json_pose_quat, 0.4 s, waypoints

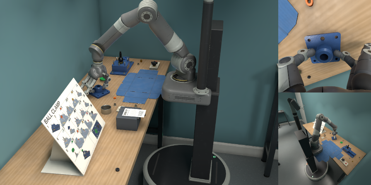R 579 77 27, 7 -4 -100, 60 80 1, 55, tips 0 -40 163, 30 122 159, 0 38 166, -30 125 157. Base. Camera -110 1823 953, 21 -87 -45, -97 -23 -1
{"arm": {"position": [0.579, 0.077, 0.027], "rotation": [0.039, 0.318, 0.947, -0.007], "gripper": 0.055, "thumb": [0.000, -0.040, 0.163], "index": [0.030, 0.122, 0.159], "middle": [0.000, 0.038, 0.166], "ring": [-0.030, 0.125, 0.157]}, "base": [0.000, 0.000, 0.000]}

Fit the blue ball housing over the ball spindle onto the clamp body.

{"arm": {"position": [0.579, 0.077, 0.025], "gripper": 0.045, "thumb": [0.000, -0.035, 0.158], "index": [0.030, 0.124, 0.157], "middle": [0.000, 0.033, 0.161], "ring": [-0.030, 0.124, 0.156]}}
